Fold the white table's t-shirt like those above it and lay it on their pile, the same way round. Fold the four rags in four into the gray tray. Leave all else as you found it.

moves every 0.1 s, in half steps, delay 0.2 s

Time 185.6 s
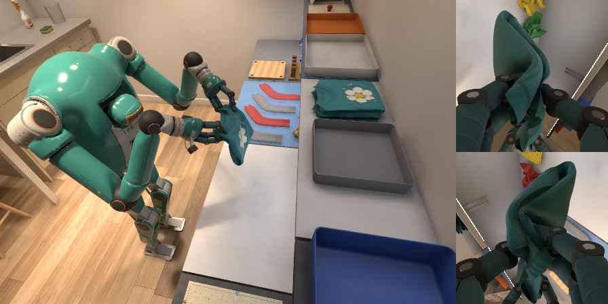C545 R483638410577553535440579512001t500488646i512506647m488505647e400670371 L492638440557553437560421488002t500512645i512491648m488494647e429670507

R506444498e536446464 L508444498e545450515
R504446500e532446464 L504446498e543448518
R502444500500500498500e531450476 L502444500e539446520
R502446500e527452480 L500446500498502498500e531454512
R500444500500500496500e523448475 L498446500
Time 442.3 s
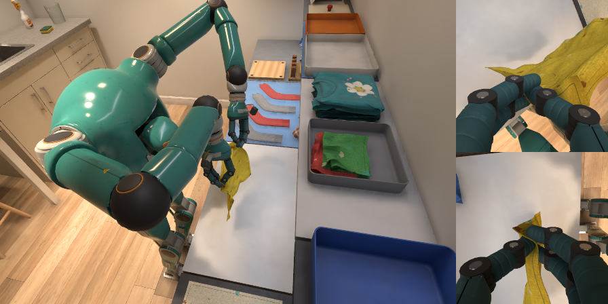C545 R483651369506598481403510520000t500495646i512502646m488503648e458585308 L497660419498584446434458438000t500501645i512501646m488493648e481577515

hold
hold
hold
hold
hold
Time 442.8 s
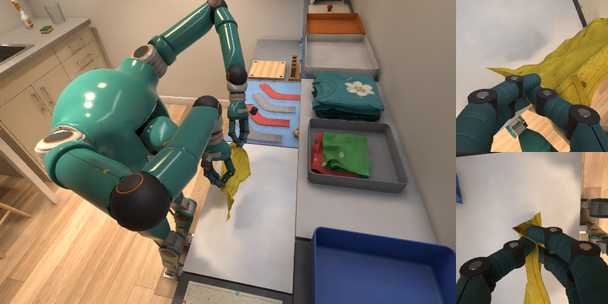C545 R483651369506598481403510520000t500495646i512502646m488503648e458585308 L497660419498584446434458438000t500501645i512501646m488493648e481577515

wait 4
R504504498 L504502500
R510510499498500498500 L508506500e502496496
R516516497 L512510501
R522520495498500496500 L518512499
R526524494498500494500 L522514497498500498500t500483490i500512493m500517492
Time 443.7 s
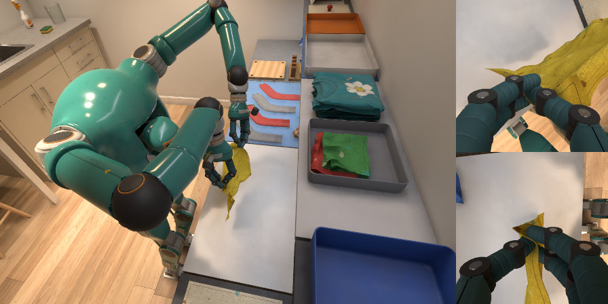C545 R485653369507598480403511520000t500495646i512502646m488503648e459587309 L499661419498584446434458438000t500501645i512501646m488493648e482577515

R531524492 L524516499t500481488i500515492m500519491
R533524492500500496500 L526518499498498498500t500478486i500517490m500521489
R535522492498500494500 L526518497498498498500t500476484i500518489m500523488
R535522492498500494500 L526516496t500473481i500520488m500525486
R535520492498500494500 L526516496498498498500t500472480i500521487m500526485
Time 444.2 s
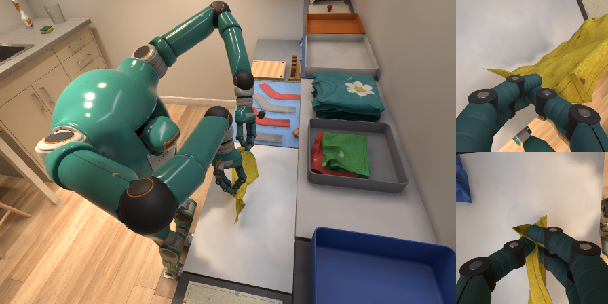C545 R492659367511597480403515520000t500495646i512502646m488503648e460590309 L504665419499583445434458438000t500501645i512502646m488493648e484580513

R535520490498500492500 L528516496496498498500
R537518490498500492500 L530516496496498498500
R537518490498500492500 L530516496498498496500
R537516490498500492500 L528516496498498496500
R537518490498500492500 L528518496
